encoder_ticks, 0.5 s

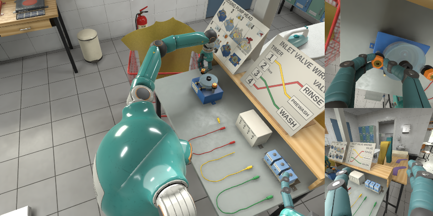R joints 11 63 65 132 99 -66 94, 377 -365 427, 88 47 -7, 48 -88 4, 126, tips 0 -75 146, 12 74 147, -12 74 147. L joints 89 82 -71 67 -81 91 -71, 528 502 137, -1 0 -100, 22 -98 -1, 15, tips 0 16 145, 12 -15 146, -12 -18 146. Torso joints 457. Base. Camera -79 -435 1050, 21 61 -76, 94 -34 -1
2171,2769,2784,3550,3171,1299,3115,126,0,-75,146,12,74,147,-12,74,147,3065,2984,1238,2814,1122,3088,1237,15,0,16,145,12,-15,146,-12,-18,146,457,0,0,2048

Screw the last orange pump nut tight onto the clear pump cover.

2171,2769,2785,3551,3171,1298,3116,126,0,-75,146,12,74,147,-12,74,147,3043,2991,1271,2829,1110,3094,670,0,0,-11,131,12,3,138,-12,5,136,457,0,0,2048
